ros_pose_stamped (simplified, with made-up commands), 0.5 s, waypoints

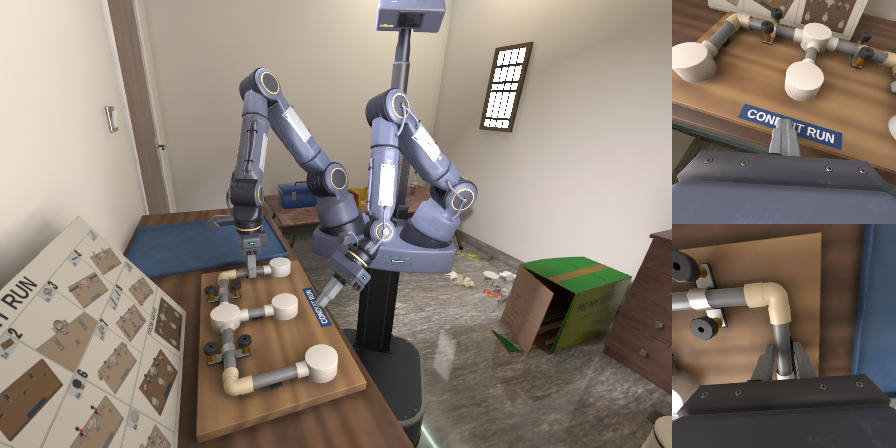R 355 -340 39, 0 0 -100, -83 -56 -1, 26. L 435 -112 35, 54 -51 -67, -67 -74 2, 0. Base. Camera 1032 40 478, -91 -19 -36, -22 97 4
right_pose: {position: {x: 0.3555, y: -0.3404, z: 0.0389}, orientation: {x: -0.882, y: 0.470, z: -0.001, w: 0.002}}
right_gripper: {position: 0.0265}
left_pose: {position: {x: 0.4349, y: -0.1125, z: 0.0354}, orientation: {x: 0.853, y: -0.328, z: 0.375, w: 0.154}}
left_gripper: {position: 0.0000}
base: {forward: 0.0000, left: 0.0000, turn_left: 0.000}

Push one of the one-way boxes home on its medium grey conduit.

right_pose: {position: {x: 0.3483, y: -0.3281, z: 0.0908}, orientation: {x: -0.883, y: 0.470, z: -0.001, w: 0.001}}
right_gripper: {position: 0.0661}
left_pose: {position: {x: 0.4333, y: -0.1092, z: 0.0193}, orientation: {x: 0.862, y: -0.330, z: 0.358, w: 0.144}}
base: {forward: 0.0000, left: -0.0001, turn_left: 0.000}
